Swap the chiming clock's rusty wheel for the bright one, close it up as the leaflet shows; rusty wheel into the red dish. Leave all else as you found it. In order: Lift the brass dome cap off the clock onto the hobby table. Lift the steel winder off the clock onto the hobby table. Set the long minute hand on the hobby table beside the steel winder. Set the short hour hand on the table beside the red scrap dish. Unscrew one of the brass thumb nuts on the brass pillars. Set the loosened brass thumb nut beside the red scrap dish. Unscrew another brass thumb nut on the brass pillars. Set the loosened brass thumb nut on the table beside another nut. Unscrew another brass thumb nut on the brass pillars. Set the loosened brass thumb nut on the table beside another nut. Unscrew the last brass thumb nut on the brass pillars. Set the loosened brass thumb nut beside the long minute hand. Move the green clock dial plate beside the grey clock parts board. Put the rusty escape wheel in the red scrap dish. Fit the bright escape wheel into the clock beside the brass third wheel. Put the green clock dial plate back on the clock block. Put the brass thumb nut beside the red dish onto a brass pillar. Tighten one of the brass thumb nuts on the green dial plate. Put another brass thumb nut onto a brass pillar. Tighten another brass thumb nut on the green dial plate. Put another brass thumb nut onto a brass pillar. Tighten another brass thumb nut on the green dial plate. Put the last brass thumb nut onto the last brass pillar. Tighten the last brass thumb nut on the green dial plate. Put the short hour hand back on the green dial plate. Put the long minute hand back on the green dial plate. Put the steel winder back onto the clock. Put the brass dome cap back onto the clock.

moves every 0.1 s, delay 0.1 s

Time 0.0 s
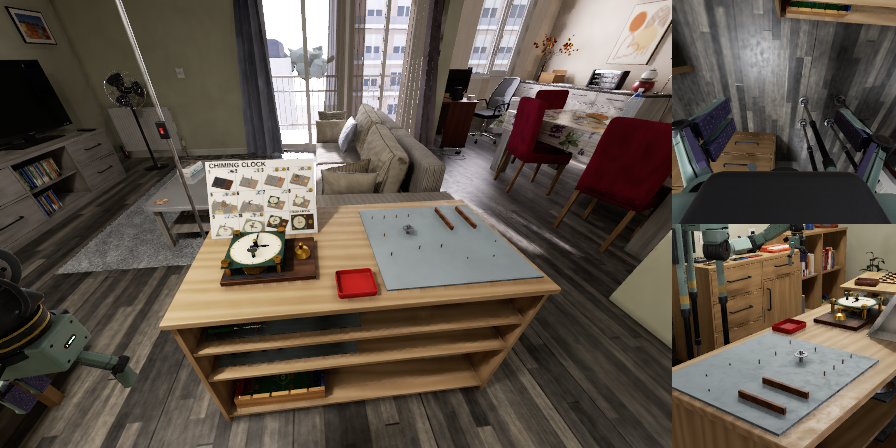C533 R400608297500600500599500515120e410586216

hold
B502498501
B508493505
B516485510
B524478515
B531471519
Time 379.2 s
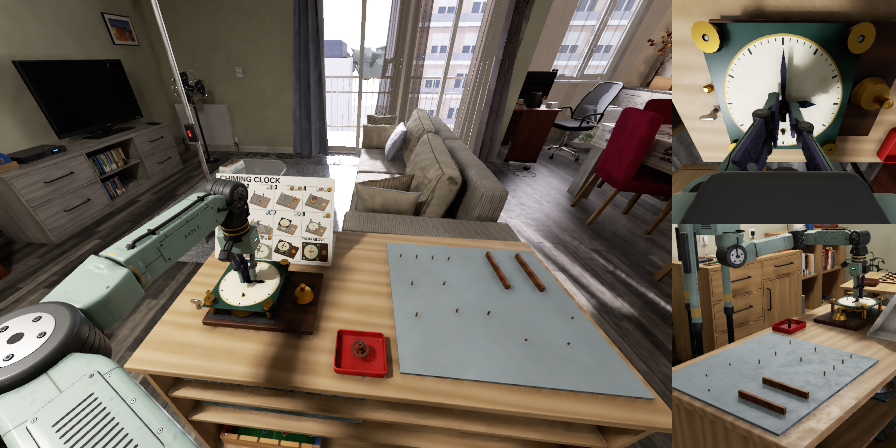C533 R438626376500600500599500489011e416571289

hold
hold
hold
hold
R500491500500501500500
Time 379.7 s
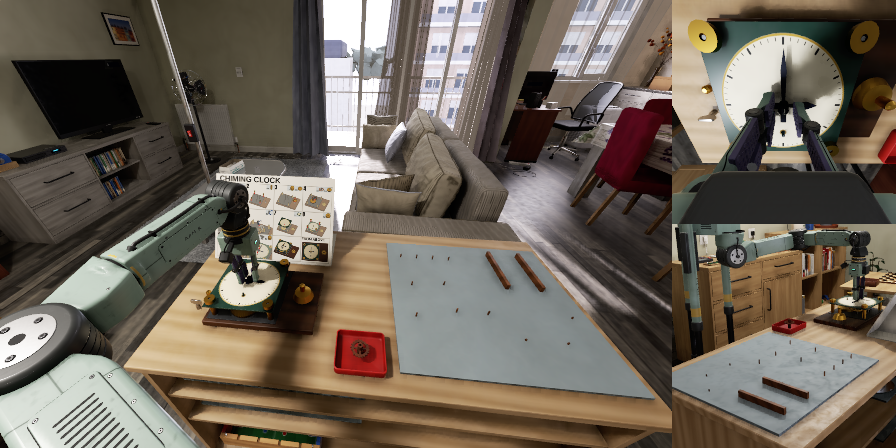C534 R438627376500600500599500489023e416571289

R497483500500504500500e502489500
R486479497500518500503e500489497
R474482494500532500500e497494493
R462487491500543500500e494499489
R455492489500548500500e493502487
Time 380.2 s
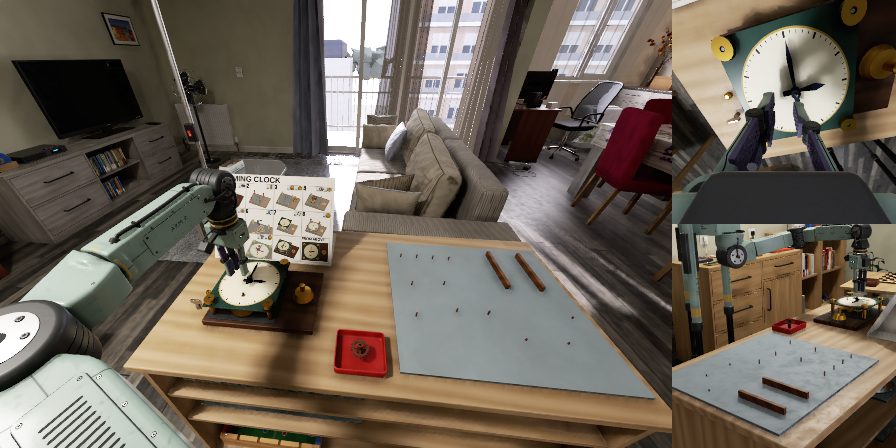C534 R433619375500600500594500466023e416567287

R453498489500550500503e493504487
R452502489500551500503e494505489
R455508490500550501497e495507491
R456514490500549501500e495511491
R469524493500540501500e495516494
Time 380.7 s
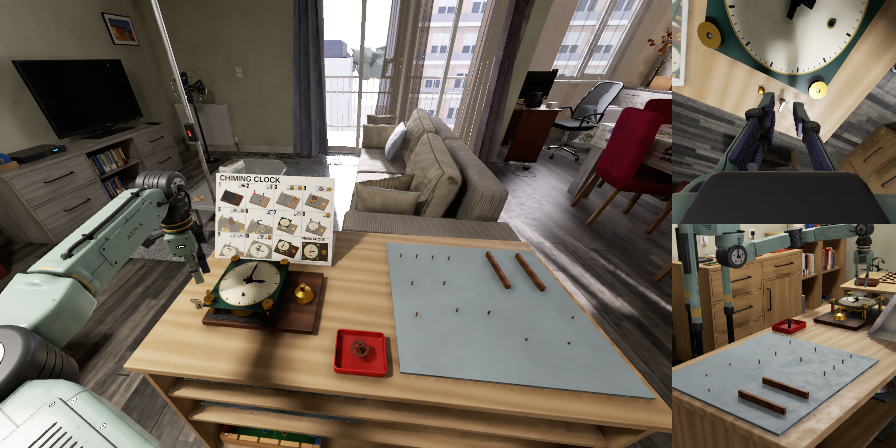C533 R407619370500600500525500403022e413569281

R481532495500529500500e496517495
R494530498500515500500
R498523500
R501512501
hold
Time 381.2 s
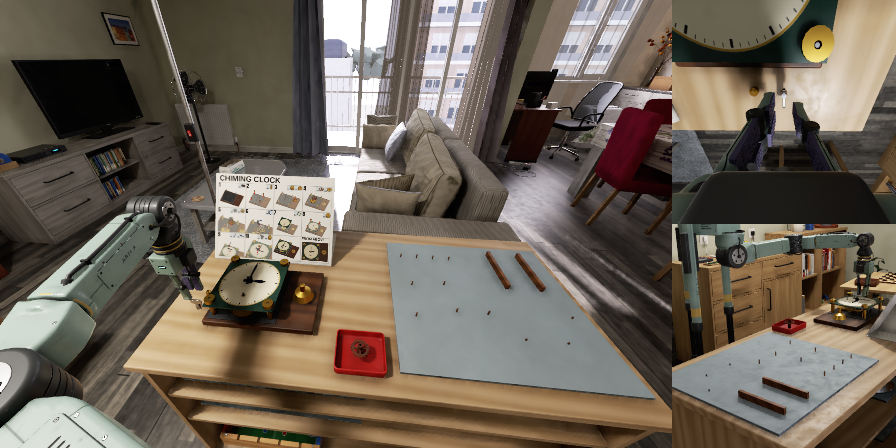C533 R400632368500600499490499401022e411577279

R500500500
hold
R500501500
R500509500501500501500
R500517500
R500521500
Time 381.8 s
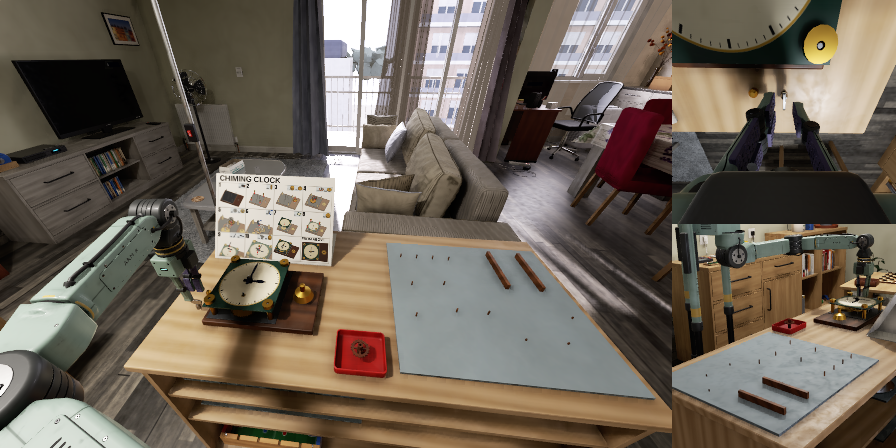C533 R400634368500600500490500400022e411579279

R500519500
R500511500
hold
hold
R500500500500500500478
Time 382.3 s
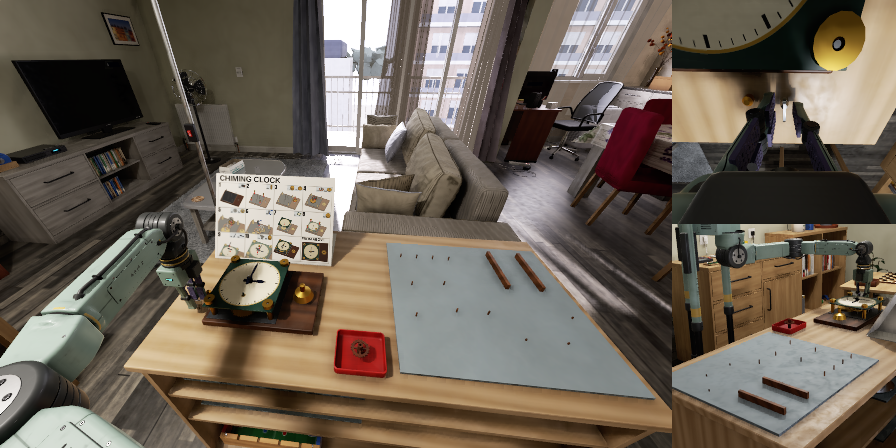C534 R400641368499600500490500400022e410583278

hold
hold
hold
hold
hold
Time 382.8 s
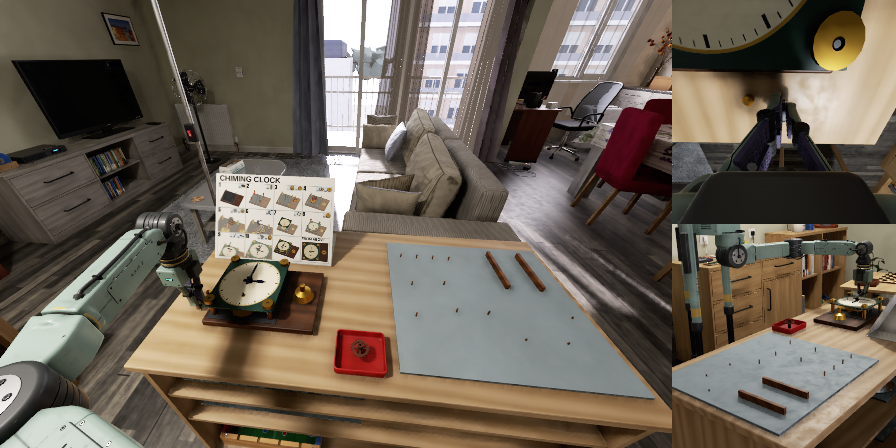C533 R400642368499600500490500400003e410583278

hold
hold
hold
hold
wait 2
R500491500
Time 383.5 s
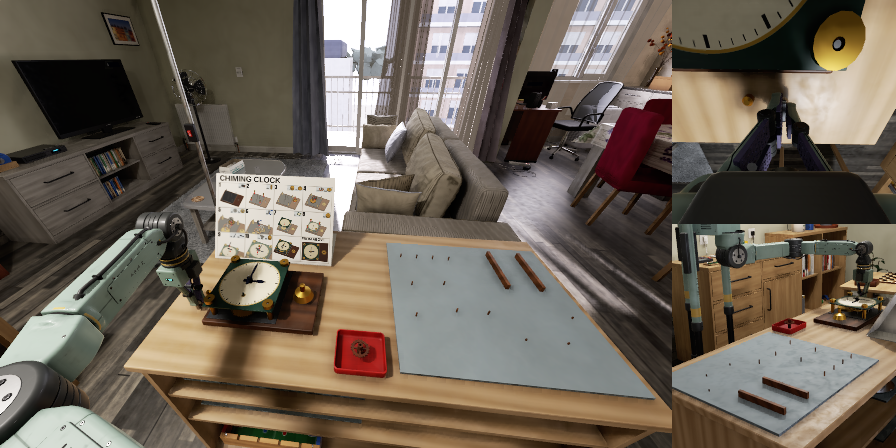C534 R400642368499600500490500400003e410583278

R500480500e500487500
R500468500e501480500
R501460499e502476501
R506456499
R513451499
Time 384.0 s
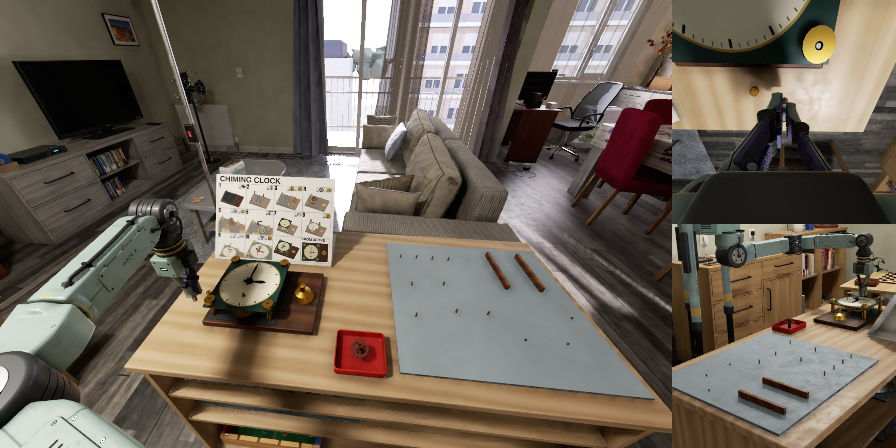C533 R400630368499600500490500401003e411576278

R529459498
R544469497e502482497
R555482496e501487497
R559492494e501492500
R553505495e500502501
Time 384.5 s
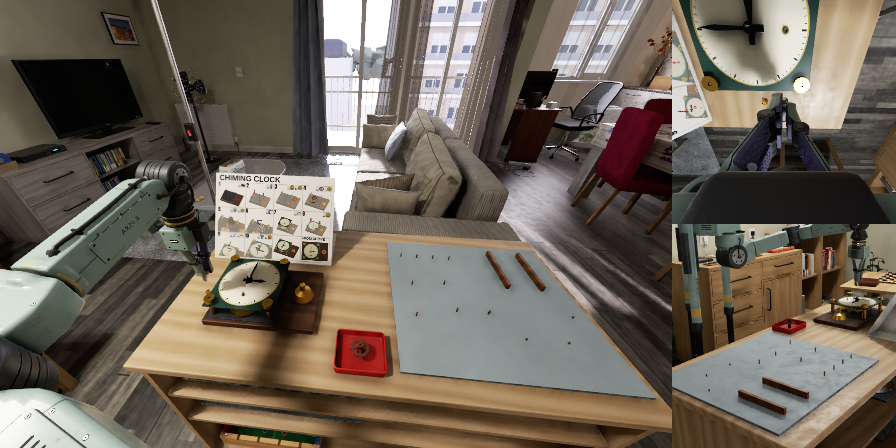C534 R417611366498600501490501401003e412566277

R546512496e500506503
R529517498e500508504
R514518499e499509501
R504513500e499507500
hold
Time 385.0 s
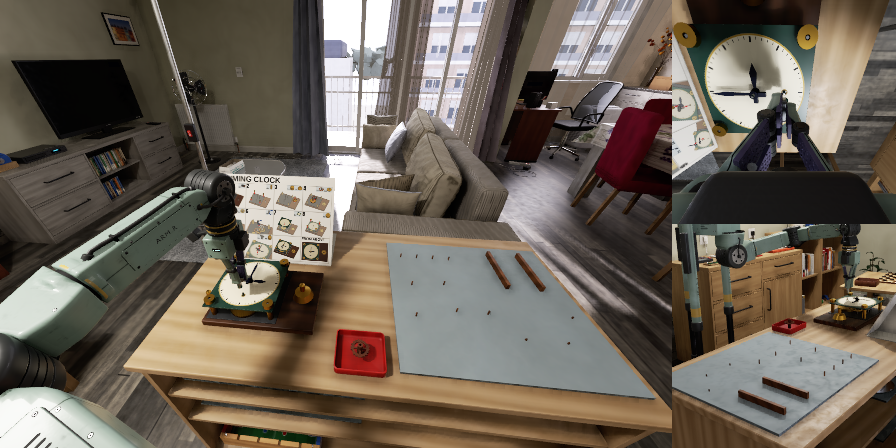C533 R436617364499600500490500401003e412568278

hold
hold
R500501500
R500504500
R500506500500500499500
R501506500
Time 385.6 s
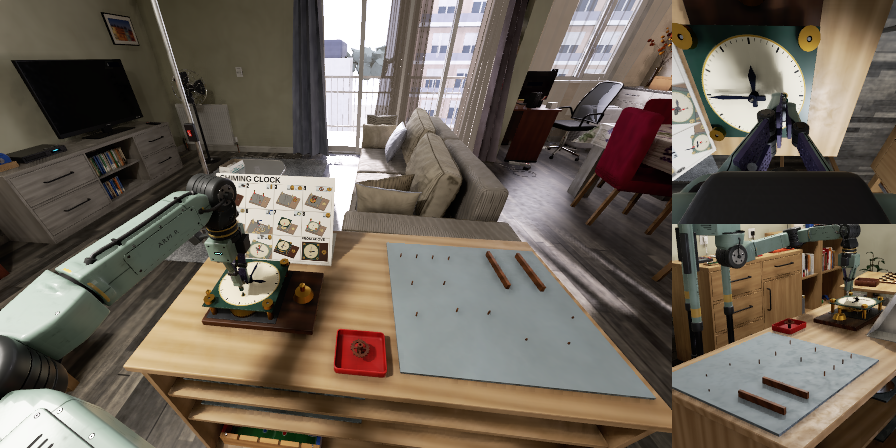C534 R437618364499600500490500400003e412569278

R501506499
R500506499
R500506500
R500505500
R500506500
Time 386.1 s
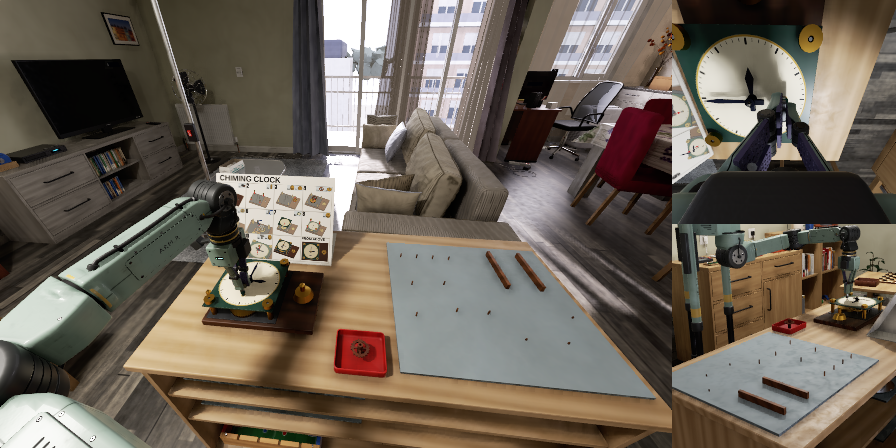C533 R437622364500600500490500400003e411572278

R500506500
R500506500
R500505500
hold
hold
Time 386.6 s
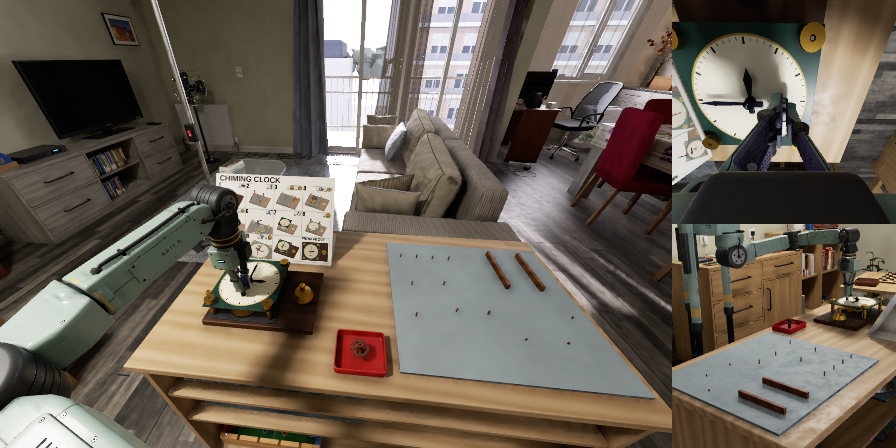C533 R437624364500600501490501401003e411573278

hold
R500502500
R500500500499501499516
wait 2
R500499500
hold
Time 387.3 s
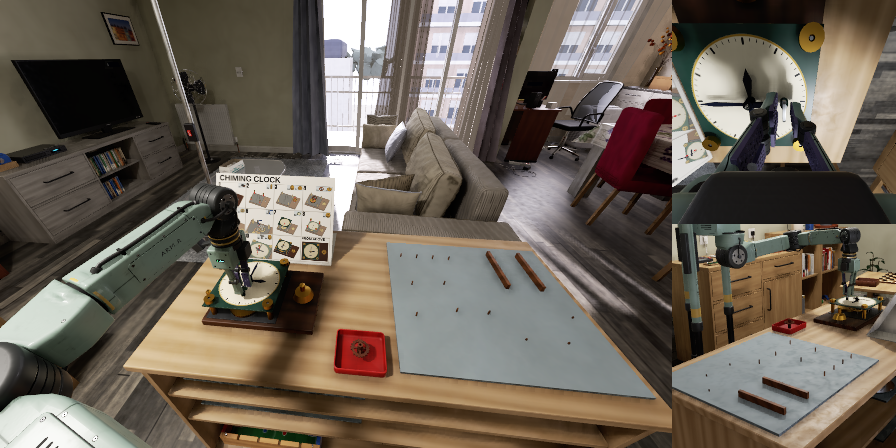C533 R437623364500600500489500401020e411573278

hold
hold
hold
R500490500e501492500
R497480501500500500506e502487501
R483476508e503488503
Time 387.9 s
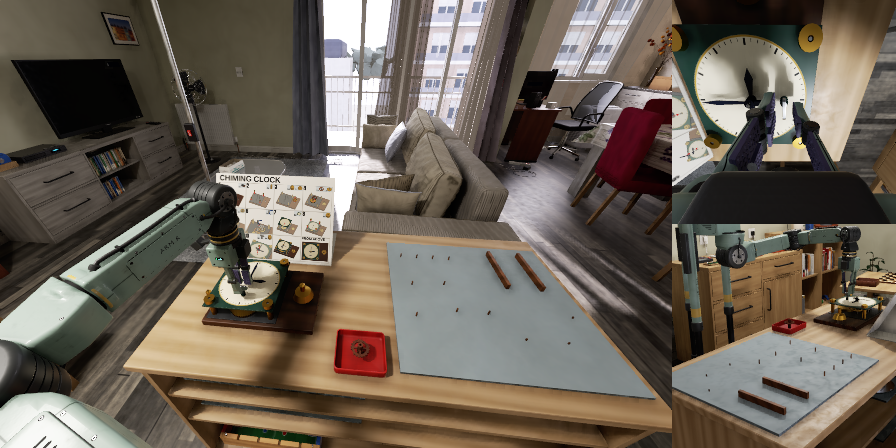C534 R437621364500600500489500401022e411572278

R465480516e505491509
R451491523e507496515
R444503525e508502519
R444518526e509511522
R449529523501500501500e509514523
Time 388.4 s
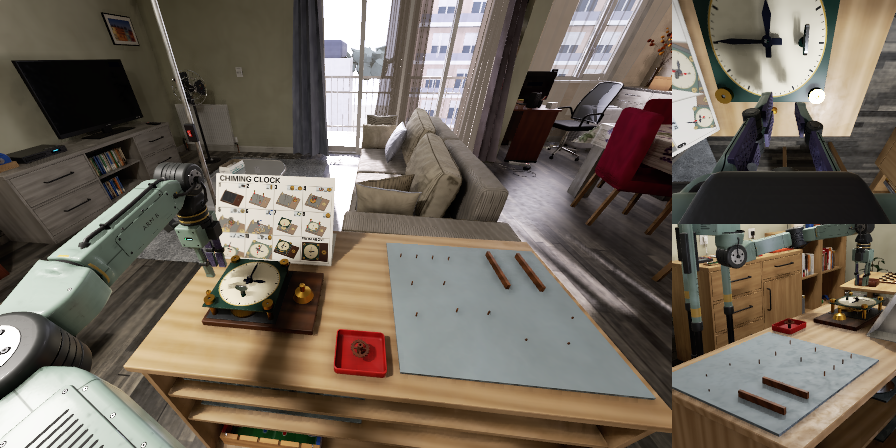C533 R415616374501600499489499401028e414569284

R464541516e506519515
R479546509
R492540504
R498530501
R500516500
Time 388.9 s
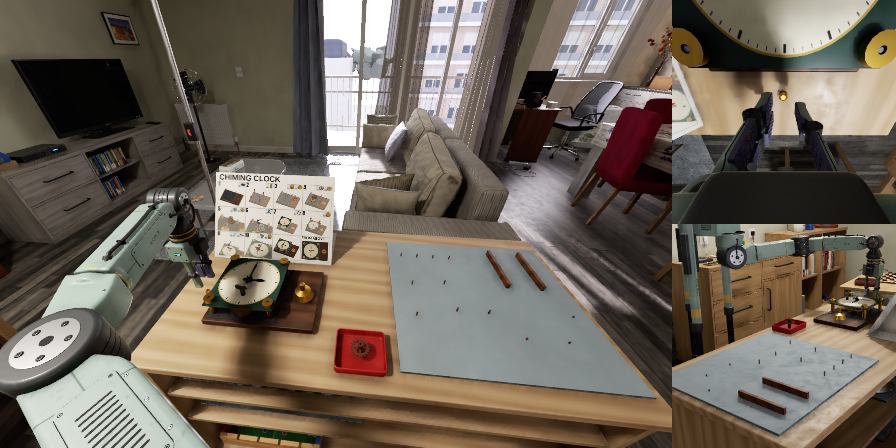C534 R402633380501600499489500401028e417577292

hold
hold
hold
R500510501
R501519501
R501523501
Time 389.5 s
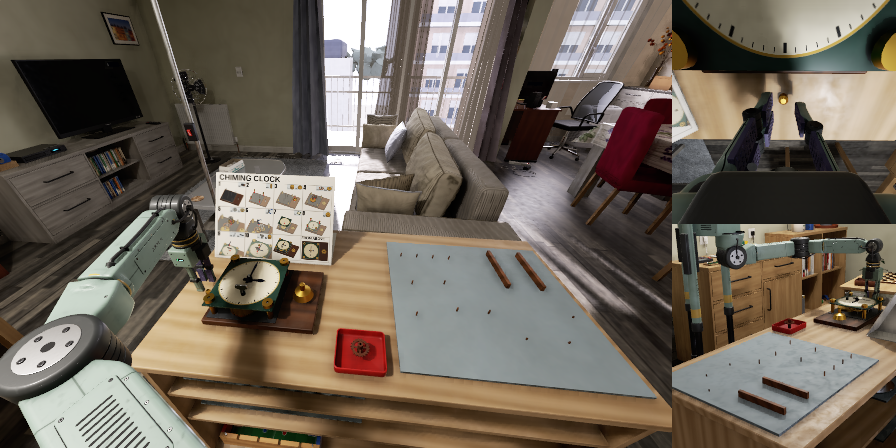C533 R402638381500600500489500401028e417580291

R500519500500500501500e499505500
R500512500
hold
hold
R500500500500500500481
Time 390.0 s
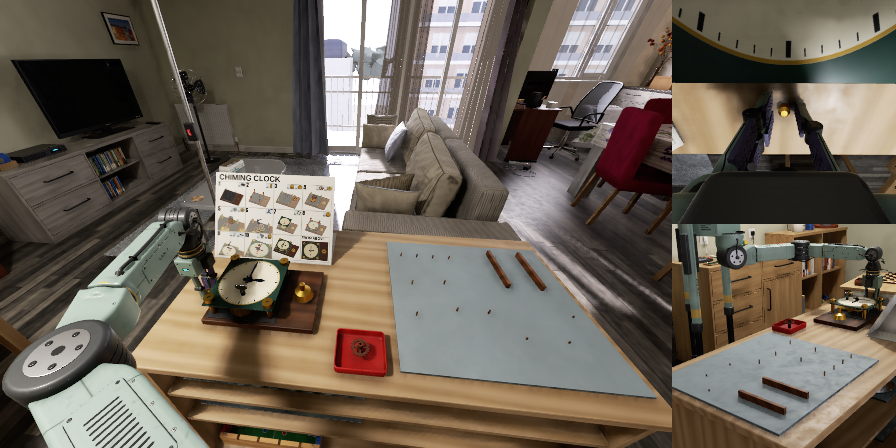C533 R402646381500600500489500401028e417583291

hold
hold
hold
hold
hold
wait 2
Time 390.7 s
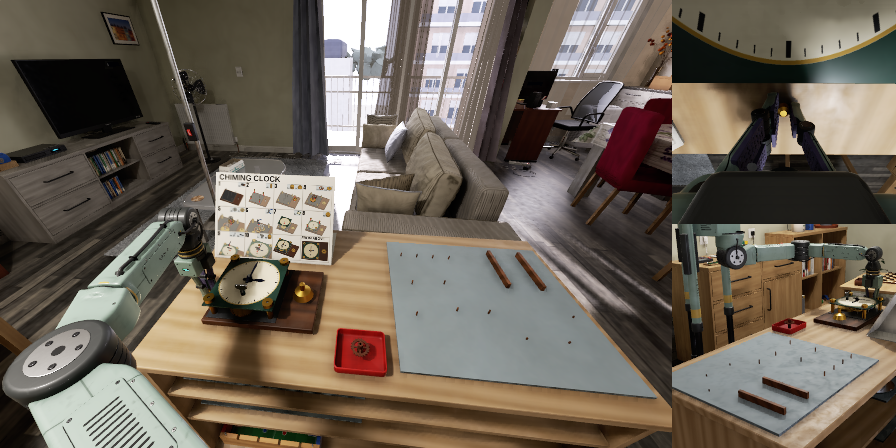C533 R402646381500600500489500401013e417583291

hold
R500500500500500500495
hold
hold
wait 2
R500490500
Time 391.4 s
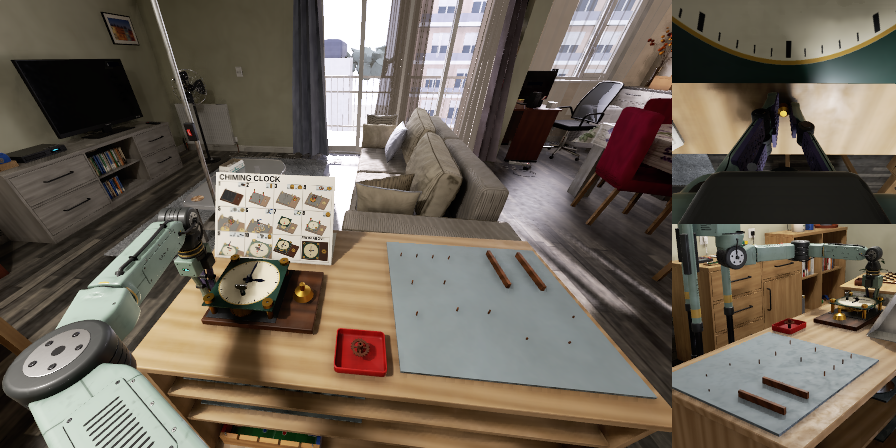C534 R402646381500600500489500401012e417583291

R500478500
R500466500
R500459500
R501455500e503477501
R505456499e503476502
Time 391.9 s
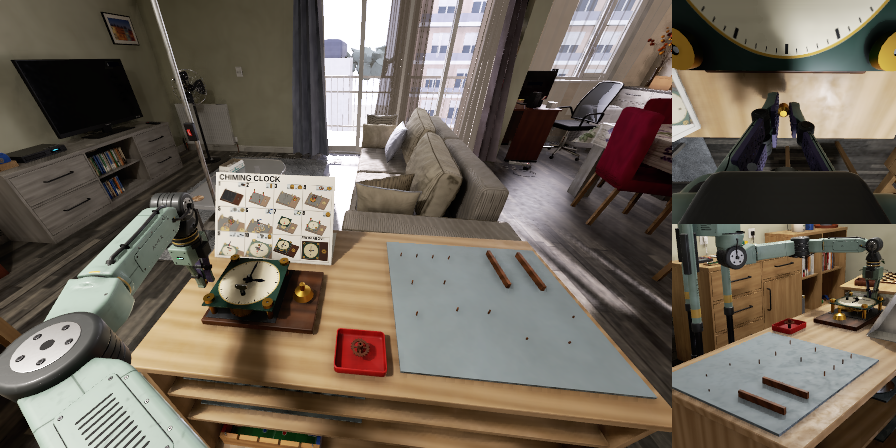C534 R402633381500600500489500401012e417578291

R521461498e502477498
R541469496e499484494
R555478494e498489492
R560485493e499491495
R557496493e500497498
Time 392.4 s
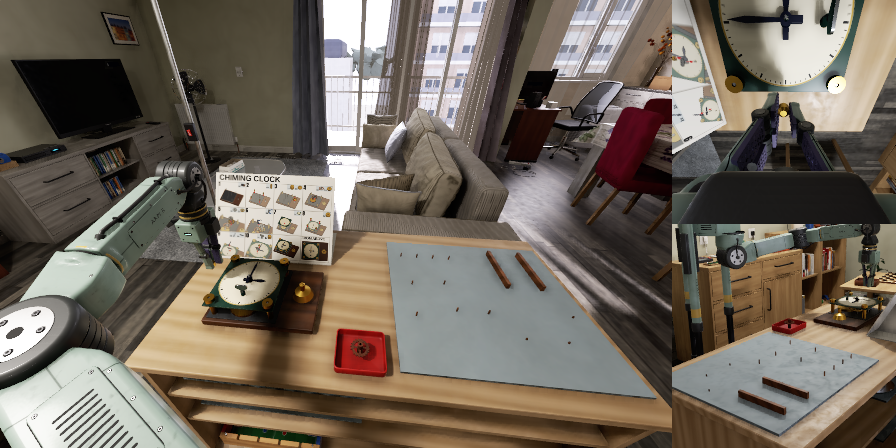C534 R417615379499600501489501401012e417568289

R552503495e501499501
R533512497
R517516498
R505513499
hold
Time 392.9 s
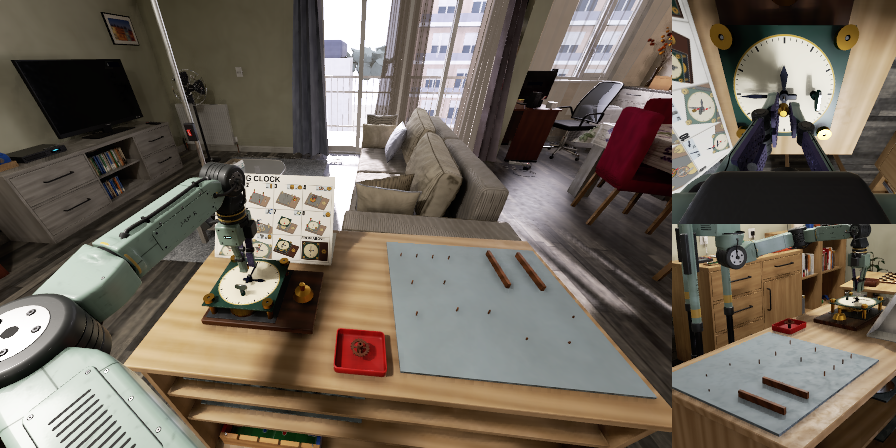C534 R438617376499600500489500401012e417568289

hold
hold
R499501500
R499503500
R500505500
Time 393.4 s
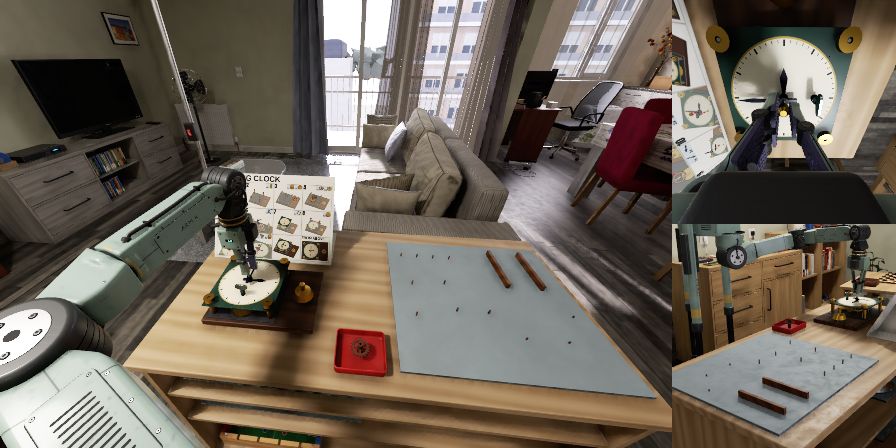C533 R438619376500600500489500401012e417569289

R500506500
R500506500
R500506500
R500506500
R500506500
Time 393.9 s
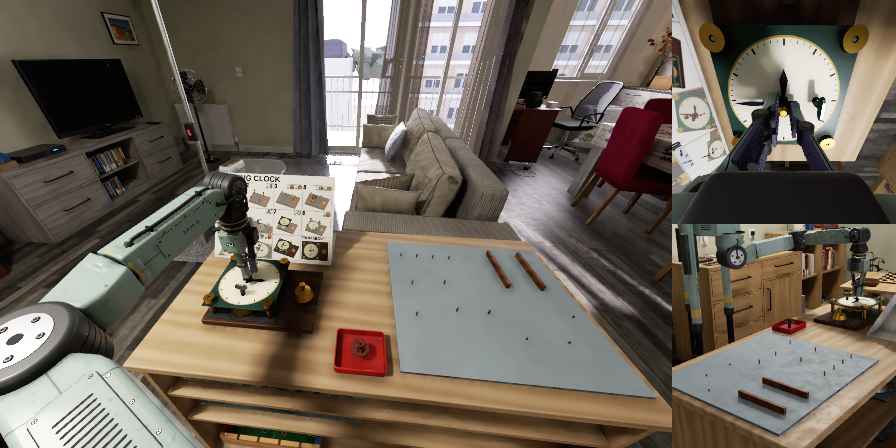C533 R438622376500600500489500401012e416571289

R500506500
R500506500
R500507500
hold
hold
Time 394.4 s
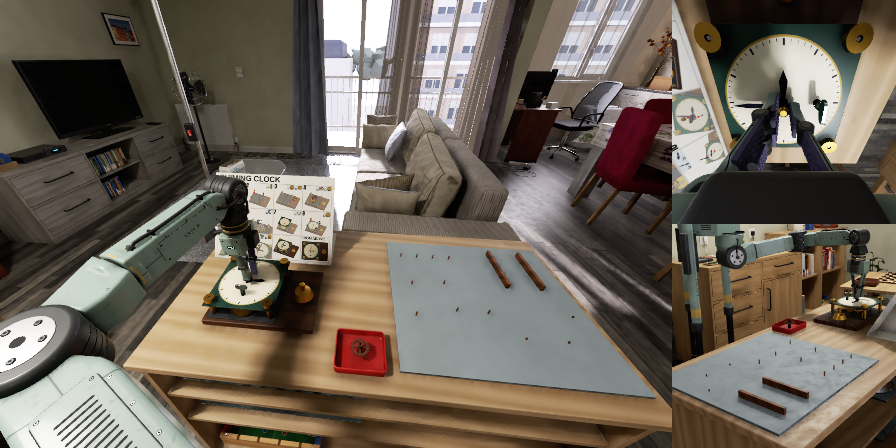C533 R438624376499600500489500401012e416572289

hold
R500503500
R500500500500500499515
hold
R500499500
hold
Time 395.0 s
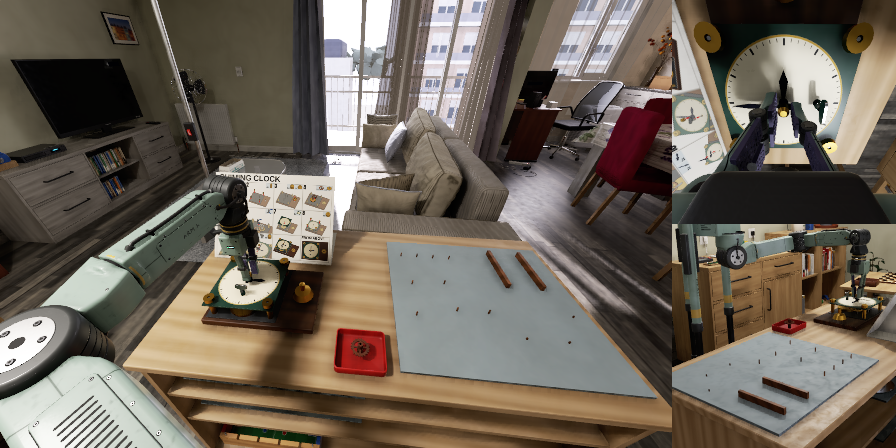C534 R438624376500600500489500401017e416572289

hold
hold
R500489500e501491499
R500478500500500500540e503484501
R501466500500500500540
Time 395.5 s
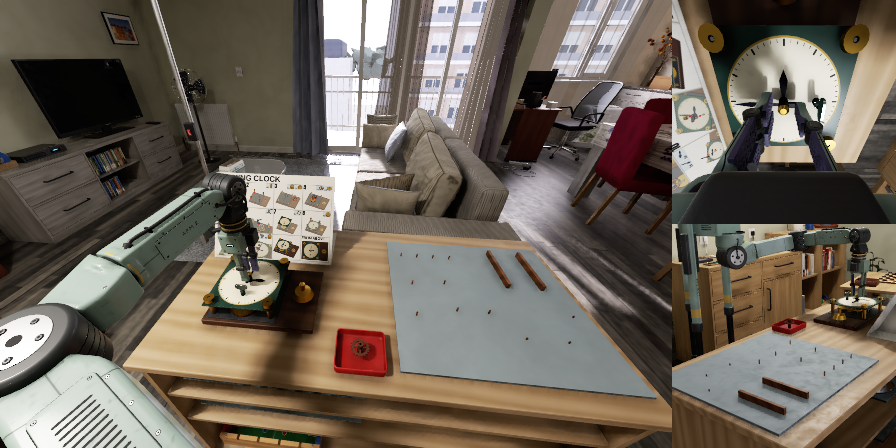C534 R438622376500600500489500401028e416571289

R504459498500500500540
R518458491500500500540
R534461482500500500540e503477495
R547475475499500500533e502481493
R554488472e501488495
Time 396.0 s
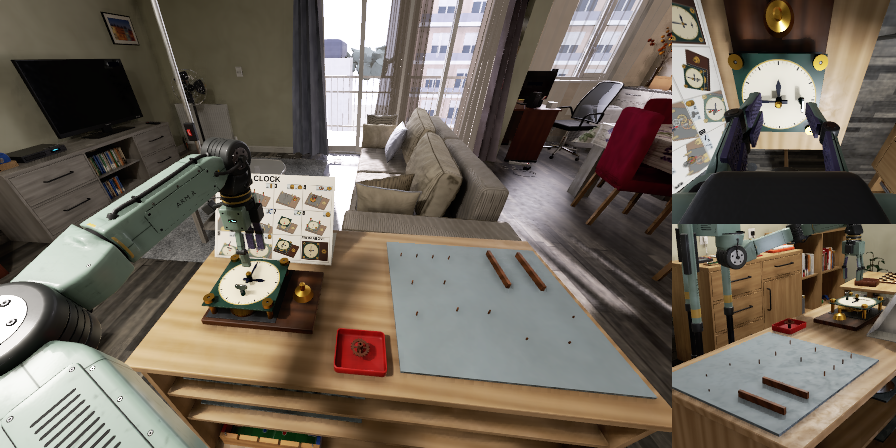C534 R445602372500600501489501401056e418561288

R558497470e501493498
R558497471e503492501
R555497472e505492504
R550498474e507492507
R538499480
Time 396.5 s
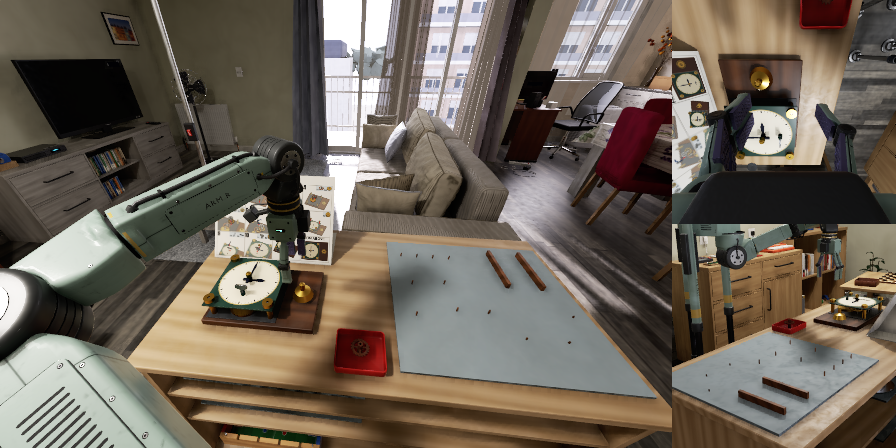C533 R476598356500600500489500401080e419555287

R526499486
R513499493
R505500498
R501501500500500500500
hold
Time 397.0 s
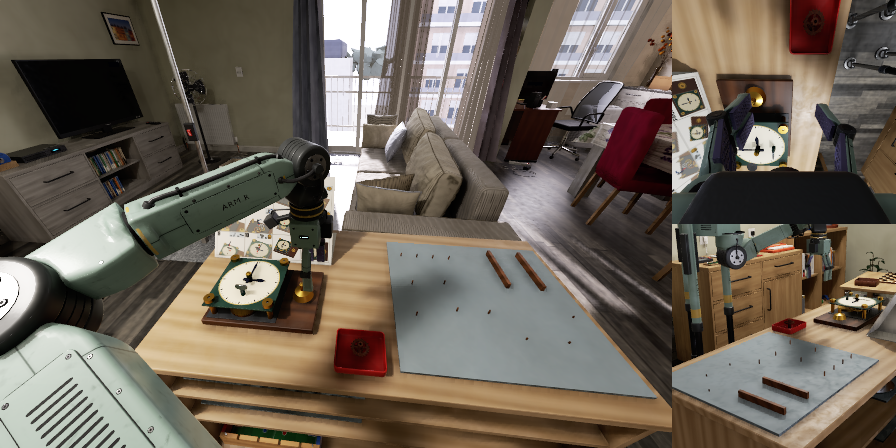C533 R485598351500600500489500401080e421553289

hold
hold
hold
hold
hold
